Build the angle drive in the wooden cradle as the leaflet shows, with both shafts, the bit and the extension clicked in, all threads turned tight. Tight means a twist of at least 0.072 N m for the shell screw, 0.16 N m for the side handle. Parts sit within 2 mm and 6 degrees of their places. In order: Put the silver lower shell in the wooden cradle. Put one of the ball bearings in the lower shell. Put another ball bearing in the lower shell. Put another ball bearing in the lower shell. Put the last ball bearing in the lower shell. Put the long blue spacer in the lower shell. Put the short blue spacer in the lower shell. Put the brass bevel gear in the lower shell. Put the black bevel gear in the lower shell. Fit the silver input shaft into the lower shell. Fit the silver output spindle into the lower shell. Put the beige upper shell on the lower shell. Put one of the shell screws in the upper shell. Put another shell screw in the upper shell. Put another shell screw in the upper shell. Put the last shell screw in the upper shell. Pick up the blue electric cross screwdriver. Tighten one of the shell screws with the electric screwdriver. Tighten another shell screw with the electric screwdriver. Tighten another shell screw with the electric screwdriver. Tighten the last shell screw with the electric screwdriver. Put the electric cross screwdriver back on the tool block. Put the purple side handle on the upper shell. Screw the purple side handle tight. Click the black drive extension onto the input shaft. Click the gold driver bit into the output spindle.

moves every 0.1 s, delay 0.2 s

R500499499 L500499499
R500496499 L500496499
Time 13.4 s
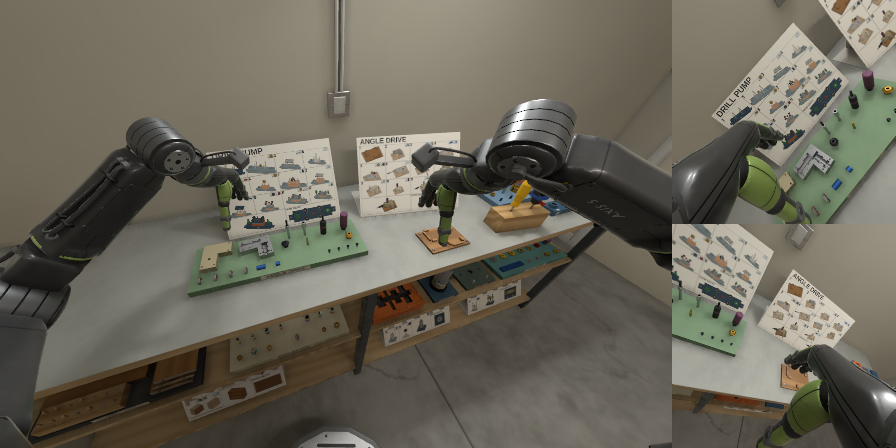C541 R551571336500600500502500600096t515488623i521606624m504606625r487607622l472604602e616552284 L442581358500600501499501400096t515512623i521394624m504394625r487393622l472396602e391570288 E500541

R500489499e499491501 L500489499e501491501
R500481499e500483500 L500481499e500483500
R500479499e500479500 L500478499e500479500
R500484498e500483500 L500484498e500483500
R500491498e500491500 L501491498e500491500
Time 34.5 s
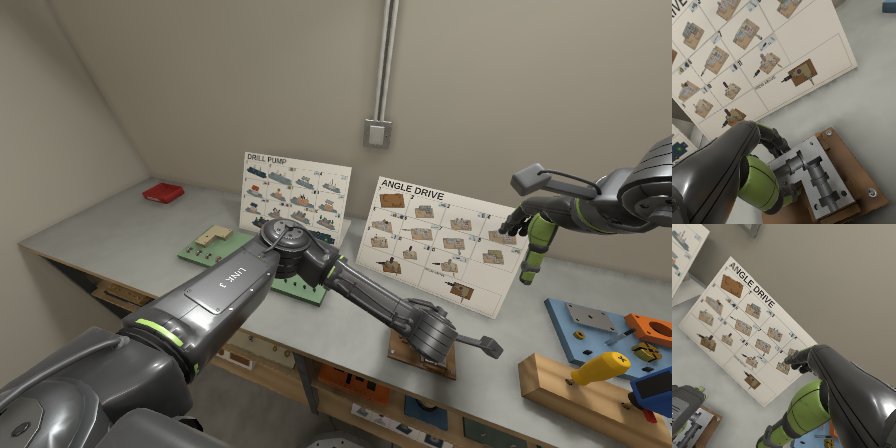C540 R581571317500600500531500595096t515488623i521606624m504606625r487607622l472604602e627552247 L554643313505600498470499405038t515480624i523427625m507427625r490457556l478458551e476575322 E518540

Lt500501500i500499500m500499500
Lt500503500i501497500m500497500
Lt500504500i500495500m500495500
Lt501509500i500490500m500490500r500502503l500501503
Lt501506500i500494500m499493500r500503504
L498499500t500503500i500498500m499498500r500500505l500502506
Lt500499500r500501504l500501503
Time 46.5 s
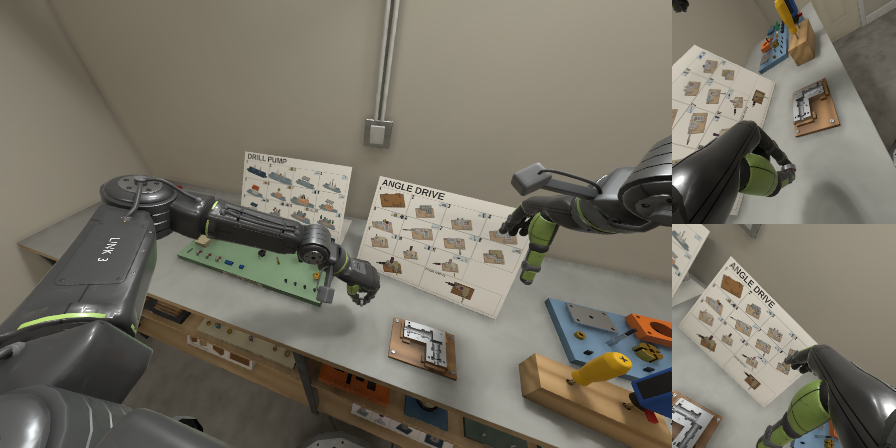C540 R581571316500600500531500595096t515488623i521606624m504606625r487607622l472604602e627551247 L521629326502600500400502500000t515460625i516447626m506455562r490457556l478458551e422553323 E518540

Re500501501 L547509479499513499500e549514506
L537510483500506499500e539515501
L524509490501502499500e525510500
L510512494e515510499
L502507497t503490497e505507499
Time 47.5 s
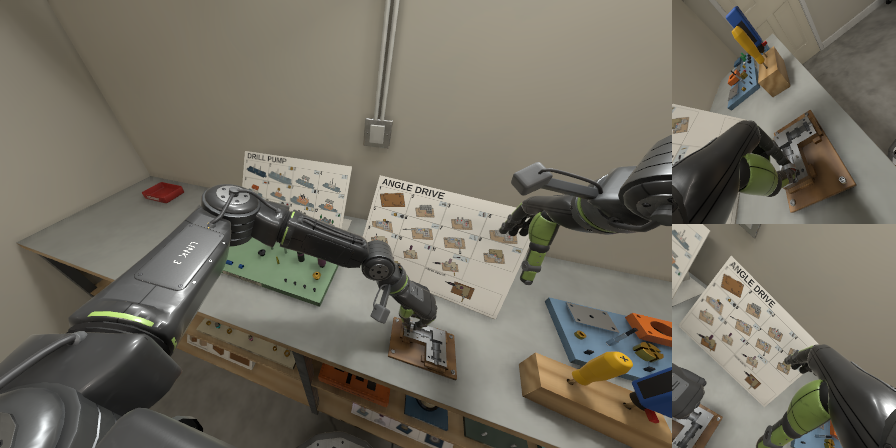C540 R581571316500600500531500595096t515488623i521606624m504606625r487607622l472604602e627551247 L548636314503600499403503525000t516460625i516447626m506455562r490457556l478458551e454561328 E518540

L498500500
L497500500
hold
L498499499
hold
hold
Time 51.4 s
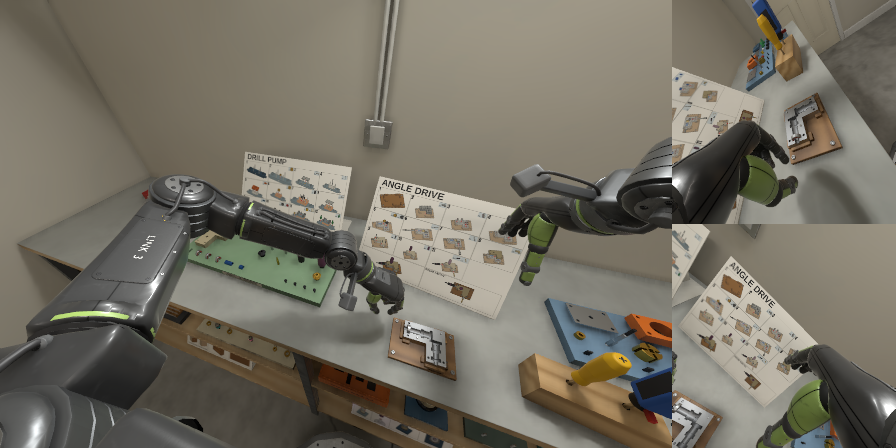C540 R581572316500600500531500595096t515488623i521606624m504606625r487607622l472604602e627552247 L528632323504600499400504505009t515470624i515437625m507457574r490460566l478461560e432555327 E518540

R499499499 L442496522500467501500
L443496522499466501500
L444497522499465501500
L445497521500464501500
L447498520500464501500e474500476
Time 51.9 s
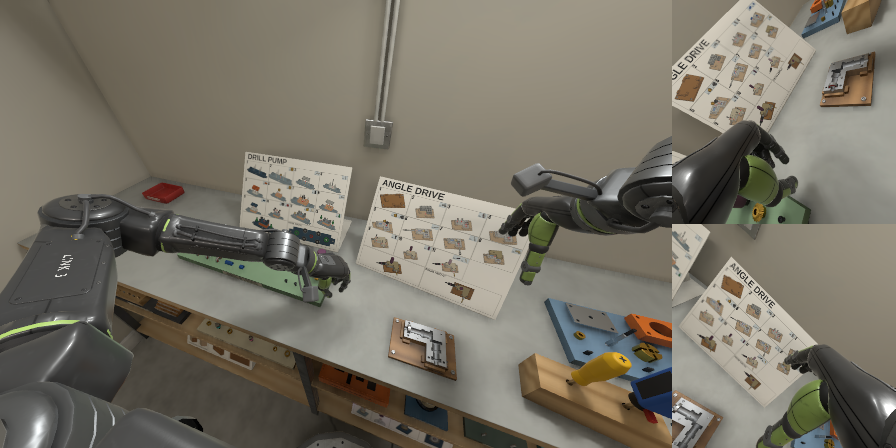C540 R581571316500600500531500595096t515488623i521606624m504606625r487607622l472604602e627552247 L499629336504600501413503451009t515470624i515437625m507457574r490460566l478461560e403557313 E518540

L448498520500464501500
L450499520499464501500
L450499520499464501500
L449499520500464501500
L449499520500464501500
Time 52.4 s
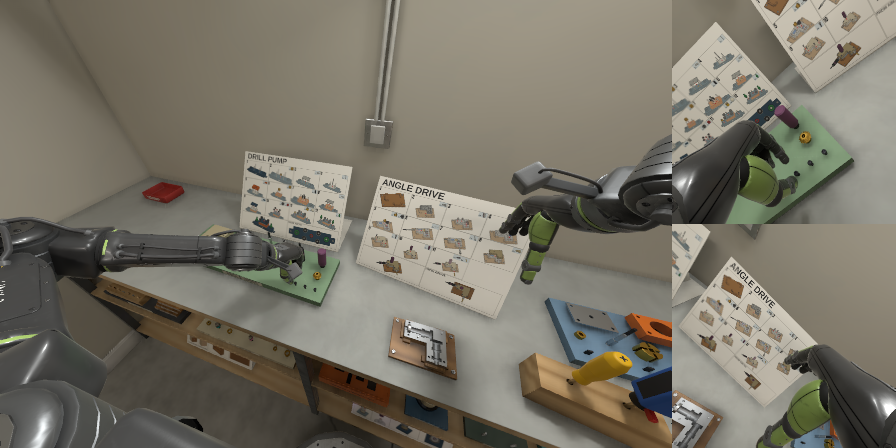C540 R581571317500600500531500595096t515488623i521606624m504606625r487607622l472604602e627551247 L470628347502600501462502408009t515470624i515437625m507457574r490460566l478461560e389558300 E518540

L449500519499465501500
L448500520499464501500e499497499
L447501521499465501500
L445500522499465501500
L445501521499467501500
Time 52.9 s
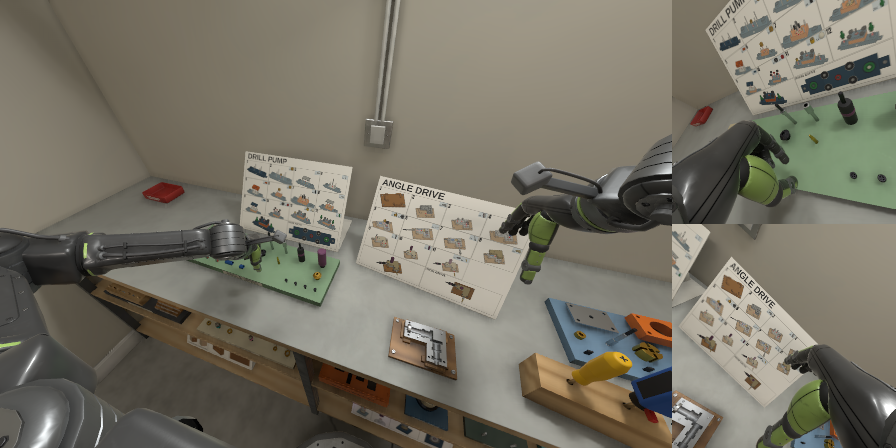C540 R581571317500600500531500595096t515488623i521606624m504606625r487607622l472604602e627551247 L443628359501600501527501404009t515470624i515437625m507457574r490460566l478461560e385558295 E518540

L444501521500468500500
L444502522500470500500
L444503522500472501500e508500511
L446504522500476501500e510500513
L448505521500480501500e511502513
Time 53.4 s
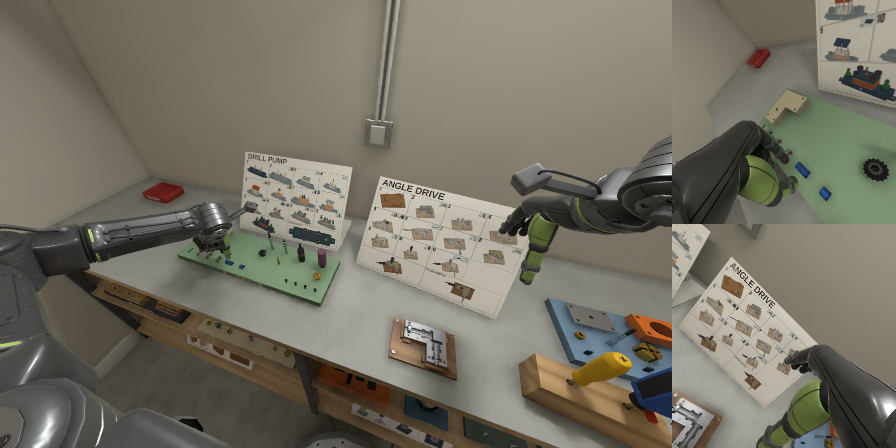C540 R581571317500600500531500595096t515488623i521606624m504606625r487607622l472604602e627551247 L409630373501600500581499441009t515470624i515437625m507457574r490460566l478461560e387559297 E518540

L455508517500487500500
L466509513501494500500
L478510507
L489509504
L496505501
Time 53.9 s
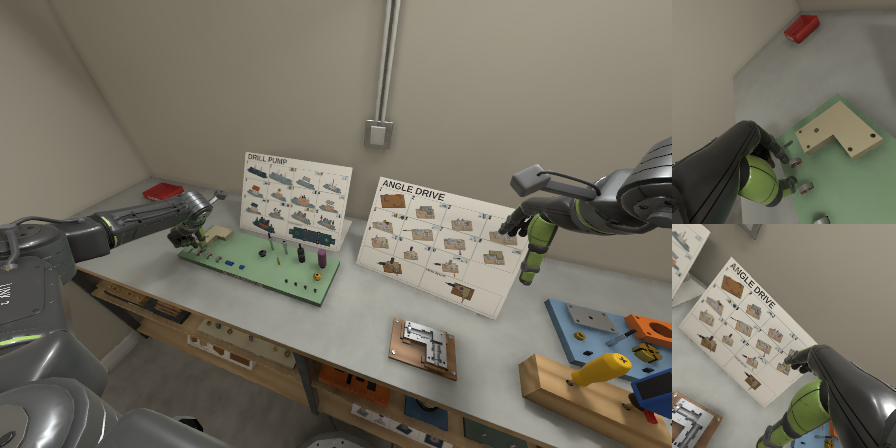C540 R581572316500600500531500595096t515488623i521606624m504606625r487607622l472604602e628552247 L387635382501600499593499464009t515470624i515437625m507457574r490460566l478461560e391561301 E518540

hold
hold
hold
hold
hold
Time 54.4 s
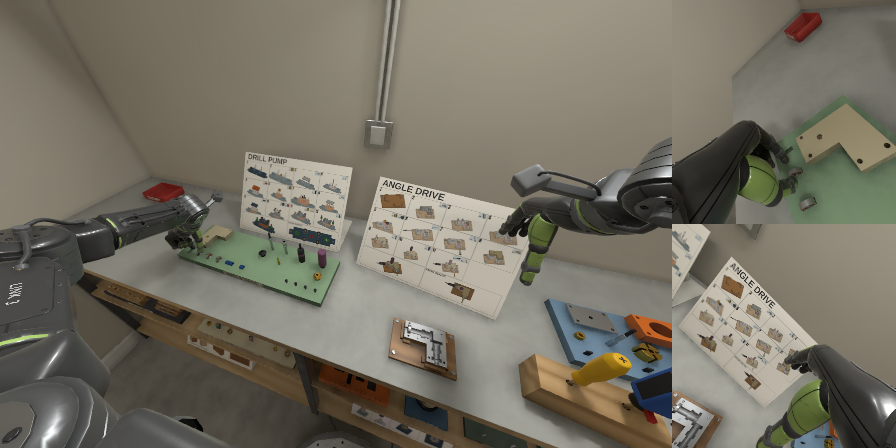C540 R581572316500600500531500595096t515488623i521606624m504606625r487607622l472604602e628552247 L384637383501600500593499464009t515470624i515437625m507457574r490460566l478461560e392562302 E518540

L502498499
L503498498
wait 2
L500498499
hold
L501500499500500501500
L501504499500500502500
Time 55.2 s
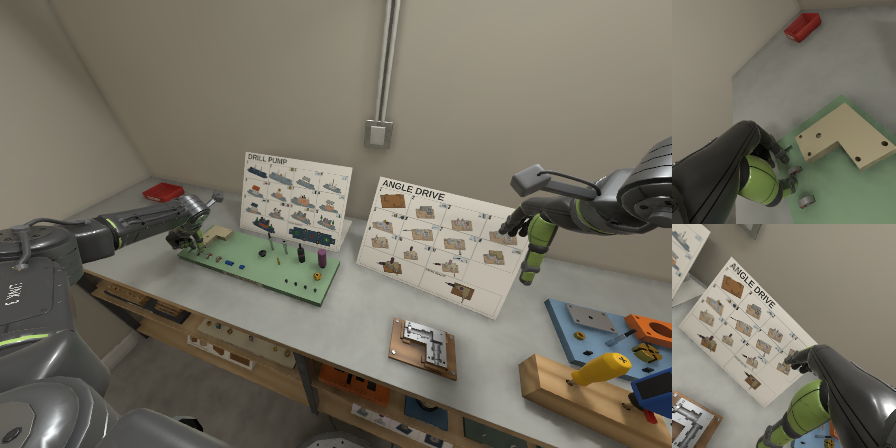C540 R581572317500600500531500595096t515488623i521606624m504606625r487607622l472604602e628552247 L384637383501600500593499464009t515470624i515437625m507457574r490460566l478461560e392562302 E518540

L500507498500500502500
L500508498
L500506498500500501500
hold
hold
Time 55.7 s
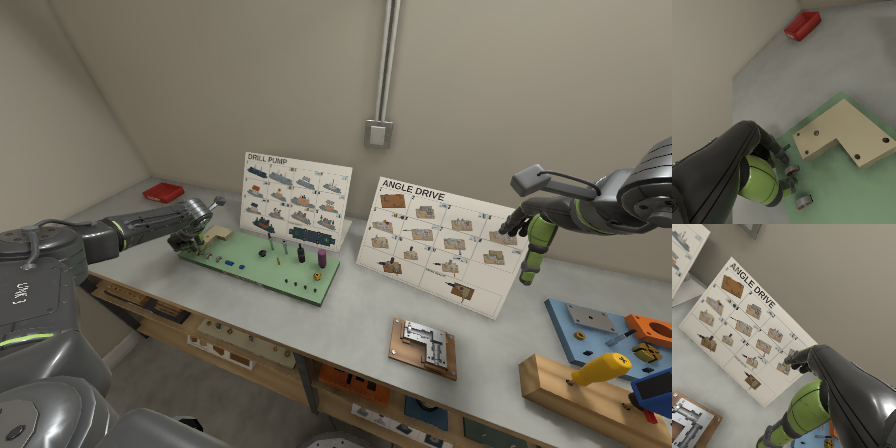C540 R581572317500600500531500595096t515488623i521606624m504606625r487607622l472604602e628552247 L384641383499600500593501464009t515470624i515437625m507457574r490460566l478461560e393563303 E518540

Lt500495500i500504500
hold
L500499499t500494500i500504500
Lt500495500i501504500
Lt500495500i501504500
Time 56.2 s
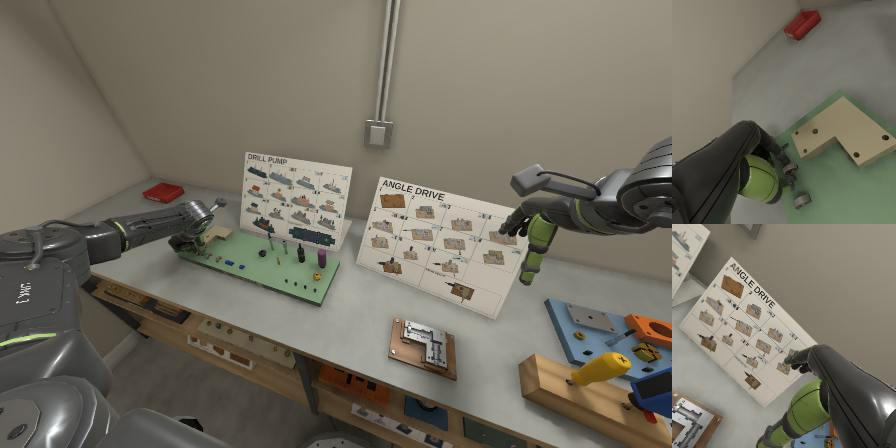C540 R581572317500600500531500595096t515488623i521606624m504606625r487607622l472604602e627552247 L384641383498600500593502464003t515466625i516440625m507457574r490460566l478461560e393563303 E518540

Lt500494499i500504500
Lt500494499i500504500
Lt500496499i500503499
Lt501493497i501507497m500500498r500500498l501499498
Lt501491497i502509497m500500497r500500497
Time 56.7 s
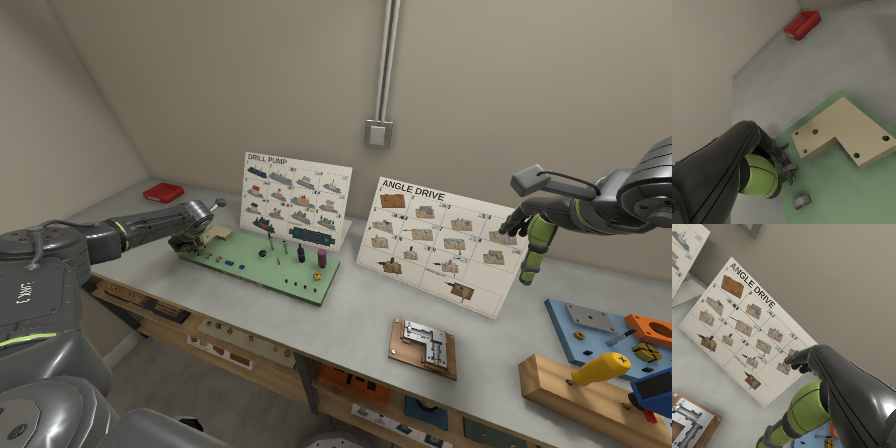C540 R581572317500600500531500595096t515488623i521606624m504606625r487607622l472604602e627552247 L384641383498600500593502464000t515462625i516443626m507457574r490460566l478461560e393564304 E518540

Lm500500497l501500497
Li501508497m500500497r500500497l501500497
Lm500500497r500500497
Lm500500497r500500497l500500498
Lm500500497r500500497l500500498
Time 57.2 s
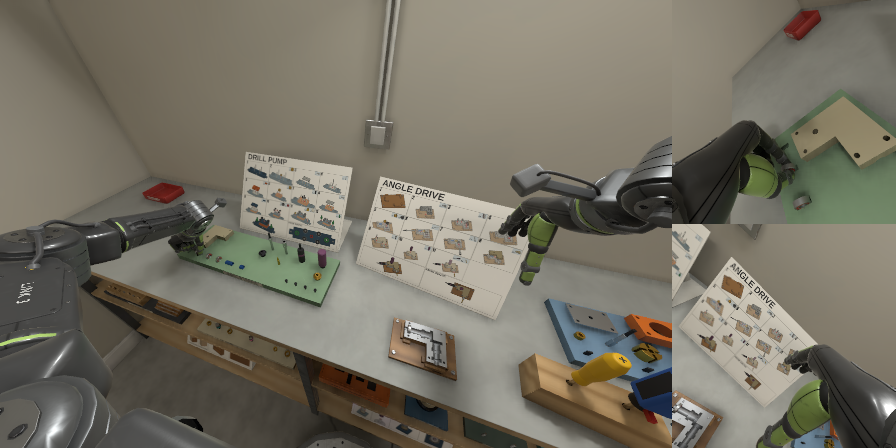C540 R581572317500600500531500595096t515488623i521606624m504606625r487607622l472604602e628552247 L384641383498600500593502464000t515460624i516446625m507456570r490460562l479461556e393564303 E518540

L501497499
L501493499m500500497r500499497l500499498
L503487498
L511484494500501500500m500500497r499499498l500499498
L522483490500503500500
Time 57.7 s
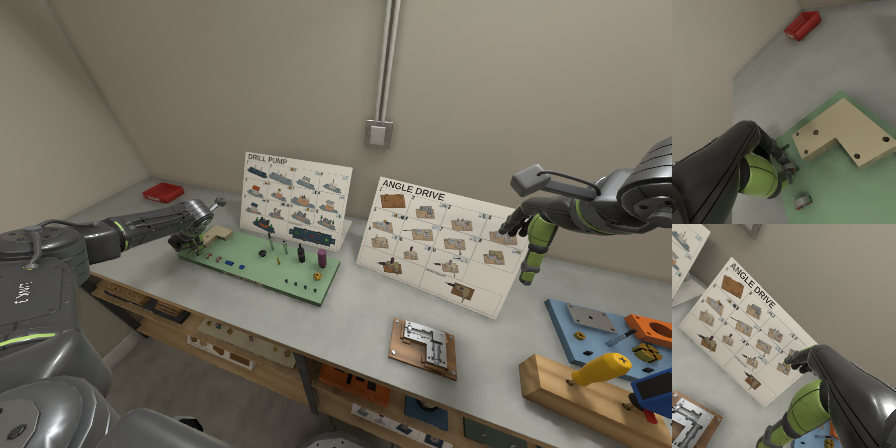C540 R581572316500600500531500595096t515488623i521606624m504606625r487607622l472604602e628552247 L384640383498600500593502464000t515460624i516446625m507456566r491459558l479460553e393563303 E518540

L535485486500508500500
L545487482500514500500m500499499r500498499l500499499e492492492
L552489478500519500500
L556491476500523500500
L559492476500527500500
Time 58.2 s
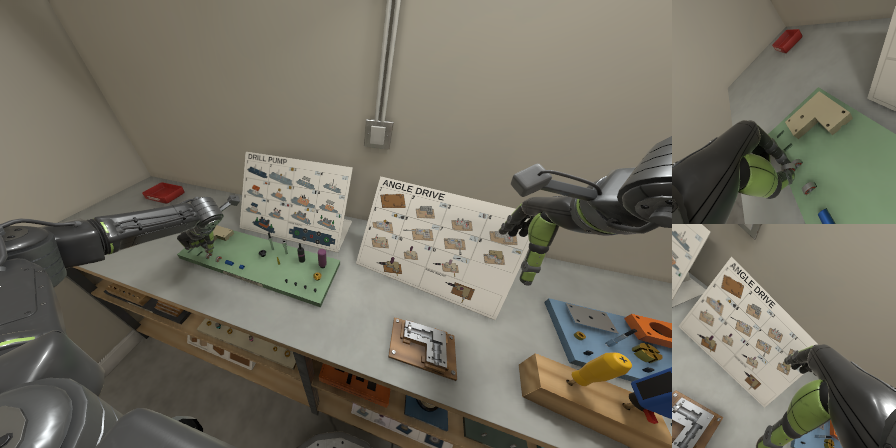C540 R581571316500600500531500595096t515488623i521606624m504606625r487607622l472604602e628551247 L401632376498600500587502450000t515460624i516446625m507456563r490458556l478459551e389559299 E518540

L559494476500530499500
L559495476499532499500
L559495475499534499500e499496500
L558496476500535500500
L558496476500536499500
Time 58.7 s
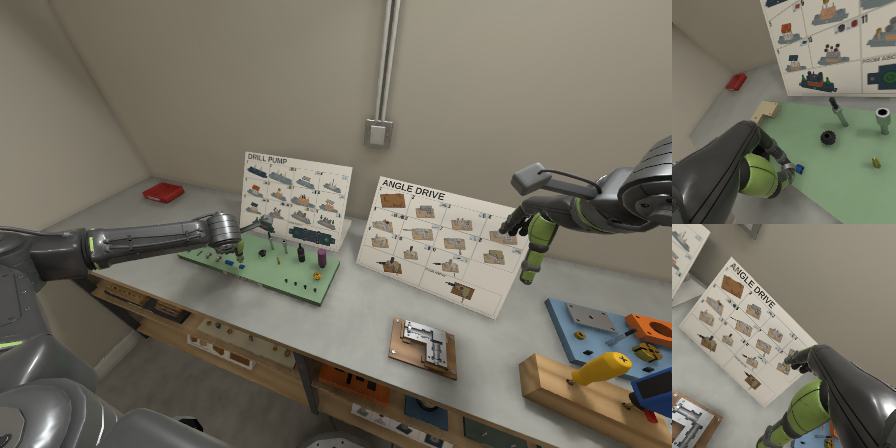C540 R581571317500600500531500595096t515488623i521606624m504606625r487607622l472604602e627551247 L432629364498600501549502413000t515460624i516446625m507455563r490457556l478458551e386559295 E518540

L557498477500536499500
L556498477500537499500
L555498477500536499500
L554498478500536499500e513497516
L555499478499537499500
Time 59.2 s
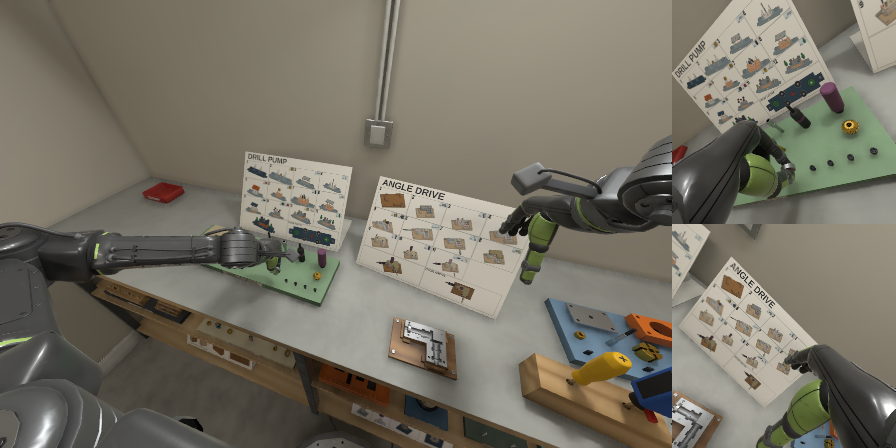C540 R581571317500600500531500595096t515488623i521606624m504606625r487607622l472604602e627551247 L462628351499600502484502401000t515460624i516446625m507455563r490457556l478458551e388559298 E518540

L556499478499537499500
L556499477500536499500
L557499477500536499500
L558500476500536499500e540493530
L559500476500535499500e547489531
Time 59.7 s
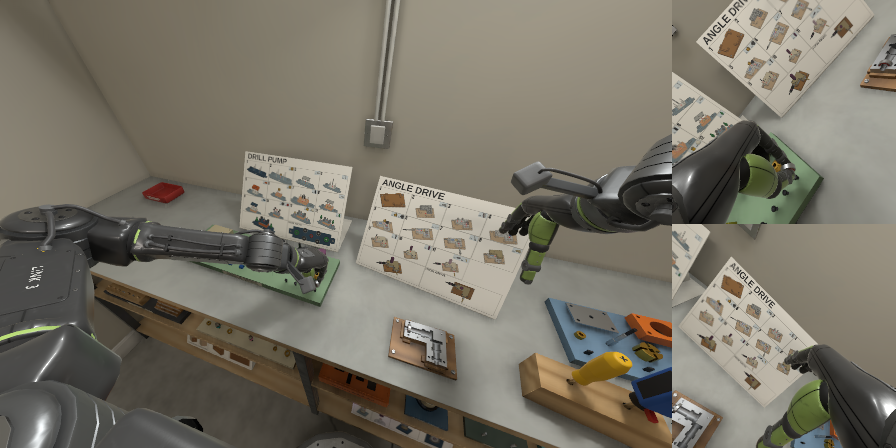C540 R581571317500600500531500595096t515488623i521606624m504606625r487607622l472604602e627551247 L491628339501600502426502433000t515460624i516446625m507455563r490457556l478458551e398558309 E518540

Re500500500 L559500477499533499500e552489528
Re500500500 L559501476499532499500e558490525
Re500501500 L559502476500529499500e561493521
L559502476500526499500e561500515
L556504476500523499500e558510510
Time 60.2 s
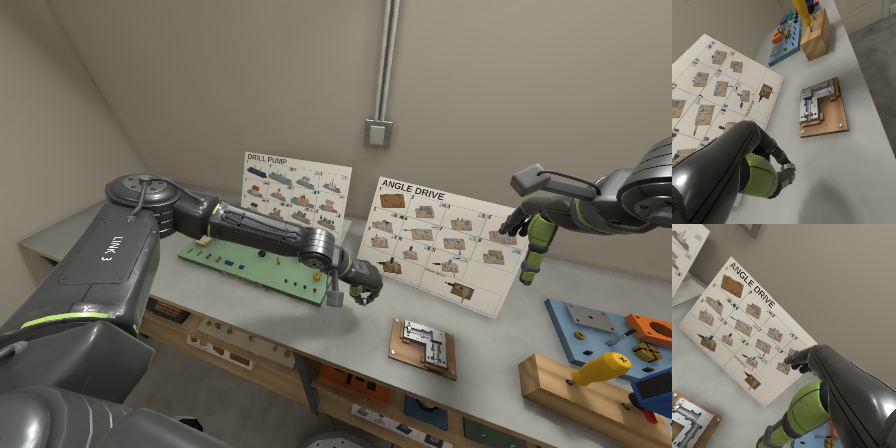C540 R581571316500600500531500595096t515488623i521606624m504606625r487607622l472604602e627551247 L523629326502600500401502490000t515460624i516446625m507455563r490457556l478458551e423553324 E518540

L554506476500520499500e556516505
L546508480500513499500e548516500
L536511484500506499500e537514498
L523509490500502499500
L510512494
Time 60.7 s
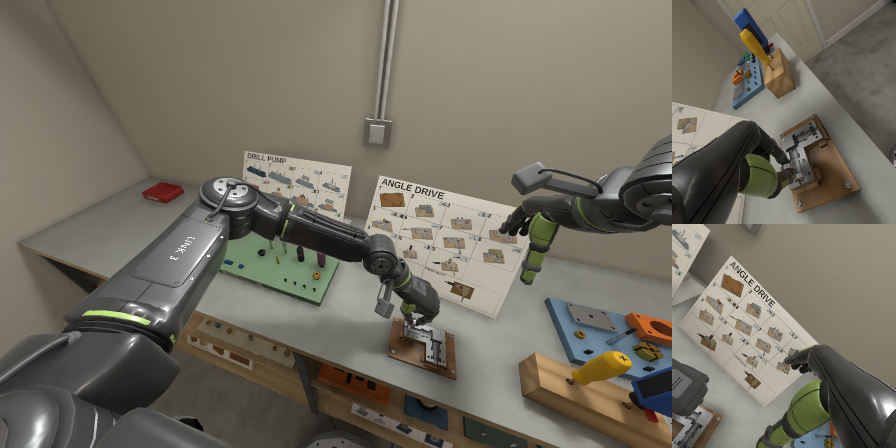C540 R581571316500600500532500595096t515488623i521606624m504606625r487607622l472604602e627551247 L553633314503600499403503524000t515460624i516446625m507455563r490457556l478458551e458558328 E518540

L504503498
hold
hold
hold
hold
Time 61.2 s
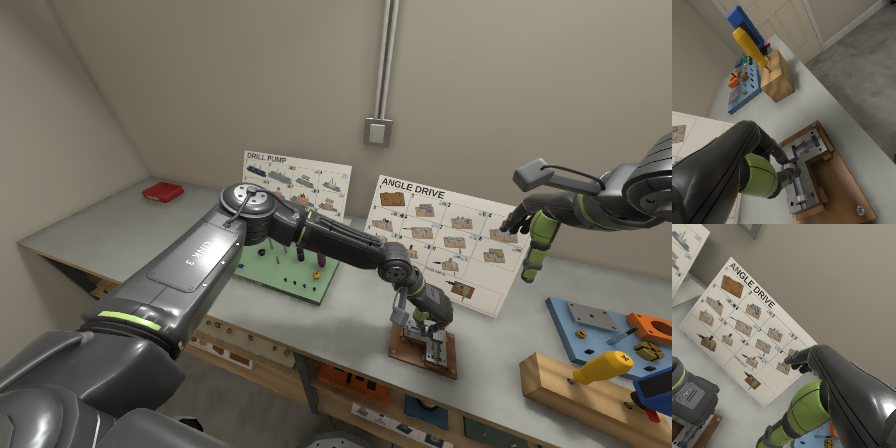C540 R581570316500600500531500595096t515488623i521606624m504606625r487607622l472604602e627551248 L556635312503600498403503524000t515460624i516446625m507455563r490457556l478458551e461560328 E518540

hold
L497499499
L496500500
hold
hold
hold
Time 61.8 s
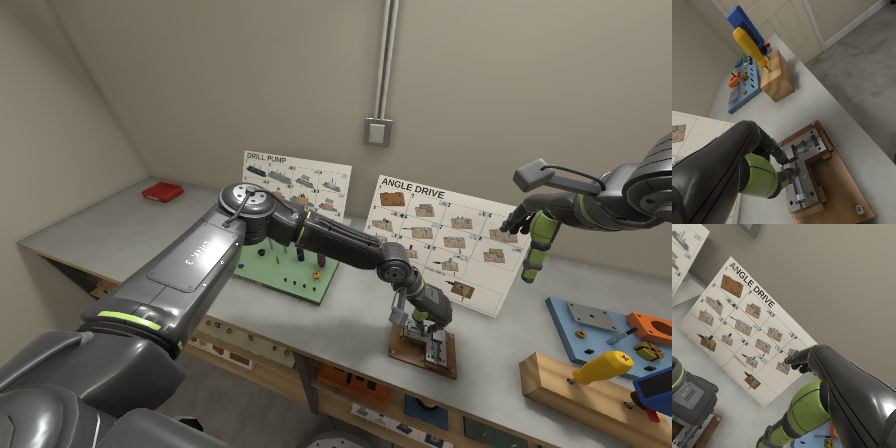C540 R581570316500600500531500595096t515488623i521606624m504606625r487607622l472604602e626551248 L555635312503600499403503524000t515460624i516446625m507455563r490457556l478458551e461560328 E518540

L499501499
L499503500500501499500
L499504500
L499502499
L500501498
